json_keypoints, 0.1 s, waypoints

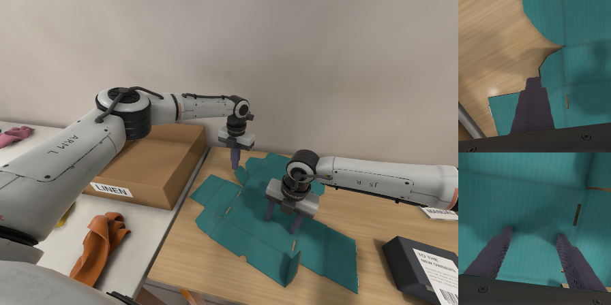R 451 -36 15, 0 0 -100, -18 -98 0, 68. L 603 176 72, 1 0 -100, -17 -99 0, 0. Base. Camera 148 31 512, 74 28 -61, 36 -93 0
{"right": {"points": [450.9, -36.4, 135.0, 458.7, 7.1, 14.9, 443.1, -79.9, 15.0]}, "left": {"points": [602.3, 175.9, 191.6, 601.4, 166.0, 71.6, 604.8, 185.7, 71.6]}, "base": [0.0, 0.0, 0.000]}

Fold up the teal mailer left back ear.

{"right": {"points": [450.8, -36.7, 127.4, 458.0, 7.2, 7.3, 442.4, -80.8, 7.4]}, "left": {"points": [594.3, 123.6, 177.7, 589.7, 98.5, 60.0, 593.2, 118.3, 57.3]}, "base": [-0.6, -0.1, 0.000]}
